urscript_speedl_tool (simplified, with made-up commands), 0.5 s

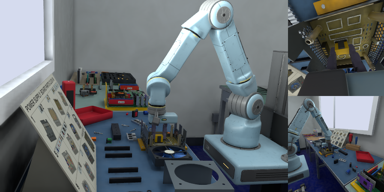R 62 372 1018, 0 100 0, 99 0 16, 29. Base. Camera 411, 1 21 98, 100 -6 0

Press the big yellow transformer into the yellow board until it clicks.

speedl(in_tool([0.001, 0.000, 0.026, 0.00, 0.00, 0.00]), a=5)
rq_move(255)
set_base([0.000, 0.000, 0.000])
